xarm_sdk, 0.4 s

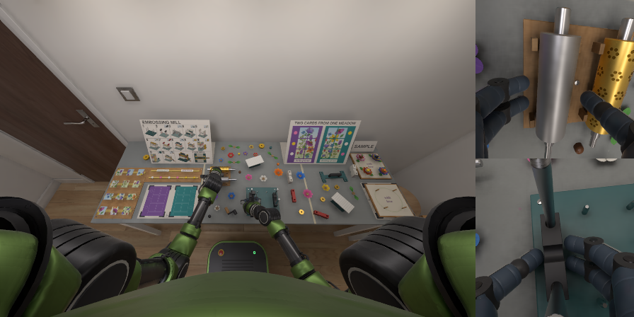R 394 -76 36, 58 -4 -81, -3 -100 3, 21, tips 0 -20 144, 12 18 146, -12 18 146. L 523 119 45, 26 0 -97, 97 0 26, 51, tips 0 35 145, 12 -33 146, -12 -33 146. Base. Head 0 57. Camera 101 0 938, 54 0 -84, 0 -100 0
right.set_servo_cartesian([393.8, -76.2, 36.1, 178.1, -35.8, -0.8])
right.set_gripper_position(141)
right.move_thumb(0.0, -20.1, 144.4)
right.move_index(11.5, 17.9, 146.3)
right.move_middle(-11.5, 18.0, 146.2)
left.set_servo_cartesian([523.3, 118.9, 45.5, 165.0, -0.1, 89.9])
left.set_gripper_position(346)
left.move_thumb(0.0, 35.0, 145.5)
left.move_index(11.5, -33.4, 146.3)
left.move_middle(-11.5, -33.4, 146.3)
base.move(0.0, 0.0, 0.0)
head.move(0.0, 57.3)

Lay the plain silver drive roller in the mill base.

right.set_servo_cartesian([394.0, -76.4, 49.8, 178.2, -35.8, -0.8])
right.set_gripper_position(178)
right.move_thumb(0.0, -22.4, 145.5)
right.move_index(11.5, 21.7, 146.3)
right.move_middle(-11.5, 20.8, 146.1)
left.set_servo_cartesian([527.0, 118.8, 30.6, 164.9, 0.0, 89.9])
left.move_thumb(0.0, 35.2, 145.5)
left.move_index(11.5, -33.7, 146.3)
left.move_middle(-11.5, -33.7, 146.3)
base.move(0.1, 0.0, 0.0)
